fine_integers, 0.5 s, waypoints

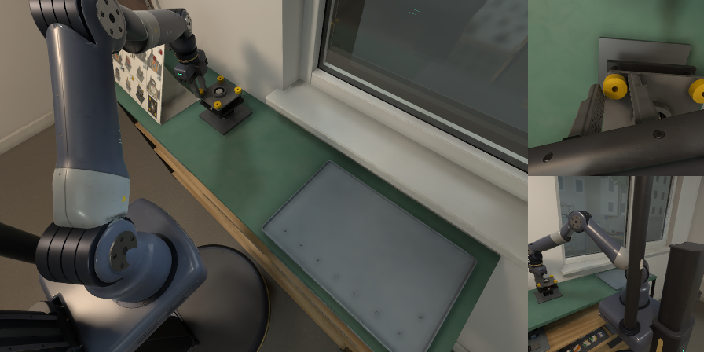R 518 371 125, 0 0 -100, 93 37 0, 29. Base. Camera 208 -304 691, 32 40 -86, 70 -71 -7
51811,37059,12505,17594,26002,-17,2935,0,0,0

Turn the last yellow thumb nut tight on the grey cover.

52022,37314,12464,344,31412,-54,2934,4,-8,-1
